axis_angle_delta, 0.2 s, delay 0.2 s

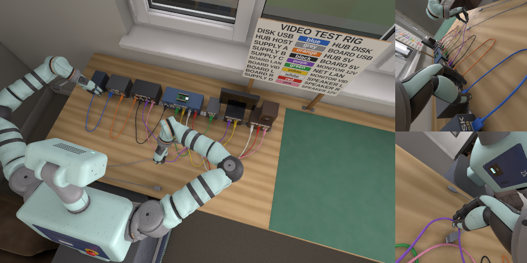R 382 -149 804, 0 0 -100, -92 39 0, 0, tips 13 32 105, 20 43 105, 5 44 106. L 602 263 850, 6 0 -100, 0 100 0, 20, tips 13 -23 104, 20 -56 105, 5 -56 105. Base. Camera 171 -383 1792, 36 11 -93, 27 -96 -1

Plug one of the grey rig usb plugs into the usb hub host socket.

right position: 3.9 -2.9 -0.4; rotation: 0.00 -0.04 -1.00 6.7; thumb: 0.1 1.3 -0.5; index: -0.1 -0.5 -0.2; middle: 0.0 -0.5 -0.3
left position: 0.0 0.0 0.0; gripper: 2.0; thumb: 0.0 0.0 0.0; index: 0.0 0.0 0.0; middle: 0.0 0.0 0.0
base: 0.0 0.0 0.0
